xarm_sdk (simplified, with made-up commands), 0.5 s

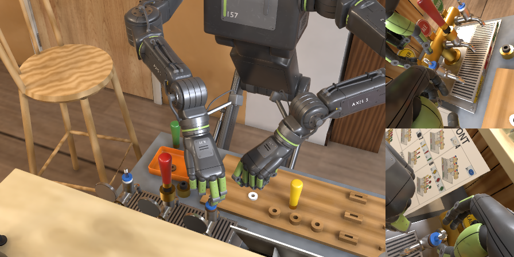R 625 111 196, 0 0 -100, 74 67 0, 31, tips 15 24 125, 24 70 126, 6 70 125, -10 40 66, -22 40 59. L 526 182 153, -1 -1 -100, -74 68 0, 18, tips 17 -24 106, 17 -70 107, 6 -44 74, -10 -40 66, -21 -39 60. Base. Camera 1284 384 985, -69 -33 -65, -42 91 -2
right.set_servo_cartesian([625.3, 111.4, 195.9, 180.0, 0.1, 132.4])
right.set_gripper_position(276)
right.move_thumb(14.7, 23.8, 124.5)
right.move_index(24.0, 69.8, 125.7)
right.move_middle(6.3, 70.0, 125.0)
right.move_ring(-9.8, 40.3, 65.7)
right.move_little(-21.5, 39.6, 59.3)
left.set_servo_cartesian([525.8, 181.8, 152.9, -179.8, -0.6, -132.6])
left.set_gripper_position(155)
left.move_thumb(17.5, -24.0, 106.1)
left.move_index(17.1, -69.6, 107.3)
left.move_middle(6.3, -43.5, 74.1)
left.move_ring(-9.5, -39.8, 66.3)
left.move_little(-21.5, -39.0, 59.7)
base.move(0.0, 0.0, 0.0)

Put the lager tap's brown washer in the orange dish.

right.set_servo_cartesian([625.4, 111.0, 156.8, 180.0, 0.1, 132.4])
right.set_gripper_position(176)
right.move_thumb(14.7, 29.8, 124.5)
right.move_index(24.0, 63.8, 125.7)
right.move_middle(6.3, 62.0, 126.0)
right.move_ring(-9.9, 40.5, 65.7)
right.move_little(-21.4, 39.5, 58.6)
left.set_servo_cartesian([525.9, 181.9, 152.9, -179.8, -0.6, -132.6])
left.set_gripper_position(159)
left.move_thumb(17.9, -23.9, 106.7)
left.move_index(17.5, -69.6, 107.3)
left.move_middle(6.3, -43.6, 74.3)
left.move_ring(-9.5, -39.8, 66.5)
left.move_little(-21.2, -39.1, 59.1)
